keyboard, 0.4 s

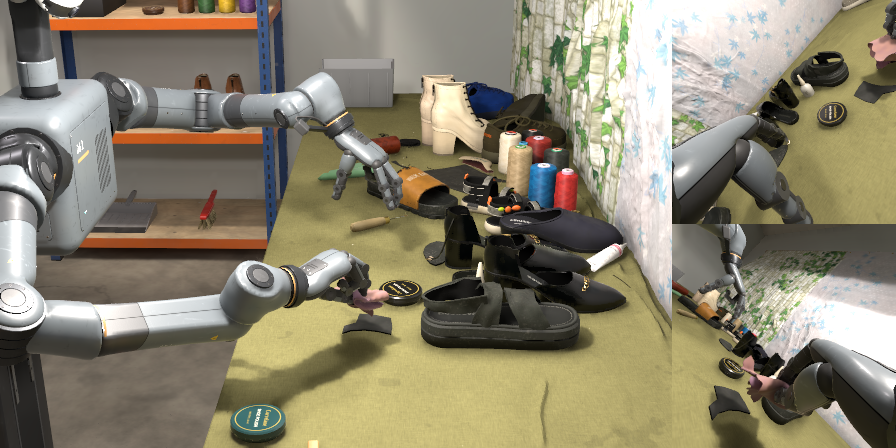R 14 696 1438, 52 75 41, 58 -66 48, 1, tips 16 40 123, 24 58 126, 6 59 124, -14 42 56. L 45 662 1798, -1 100 0, -92 -1 40, 96, tips 17 13 122, 29 -106 123, 6 -107 125, -13 -40 66. Camera 1538, -1 37 93, 100 2 0

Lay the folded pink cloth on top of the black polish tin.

R> d32 r4 w60 q11 x1
